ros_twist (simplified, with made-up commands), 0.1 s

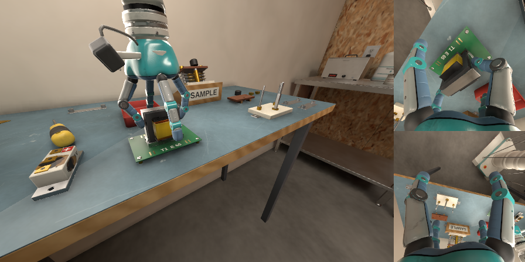R 418 -330 270, 0 0 -100, 0 100 0, 126, tips 0 -73 123, 72 0 123, 0 72 123, -72 0 123. L 409 58 58, 2 -1 -100, -50 86 -2, 62, tips 0 37 121, 76 0 122, 0 -39 122, -84 0 118. Base. Head -2 28. Camera 167 -4 157, 88 -3 -47, -3 -100 0

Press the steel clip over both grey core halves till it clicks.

right_twist: {linear: {x: 0.000, y: 0.000, z: 0.000}, angular: {x: 0.00, y: 0.00, z: 0.00}}
right_gripper: {position: 0.126}
right_thumb: {thumb_x: 0.000, thumb_y: 0.000, thumb_z: 0.000}
right_index: {index_x: 0.000, index_y: 0.000, index_z: 0.000}
right_middle: {middle_x: 0.000, middle_y: 0.000, middle_z: 0.000}
right_ring: {ring_x: 0.000, ring_y: 0.000, ring_z: 0.000}
left_twist: {linear: {x: 0.010, y: 0.001, z: 0.022}, angular: {x: 0.00, y: 0.00, z: 0.00}}
left_gripper: {position: 0.047}
left_thumb: {thumb_x: 0.000, thumb_y: 0.000, thumb_z: 0.000}
left_index: {index_x: 0.000, index_y: 0.000, index_z: 0.000}
left_middle: {middle_x: 0.000, middle_y: 0.000, middle_z: 0.000}
left_ring: {ring_x: 0.000, ring_y: 0.000, ring_z: 0.000}
cmd_vel: {linear: {x: 0.000, y: 0.000}, angular: {z: 0.00}}
head: {pan: 0.00, tilt: 0.00}
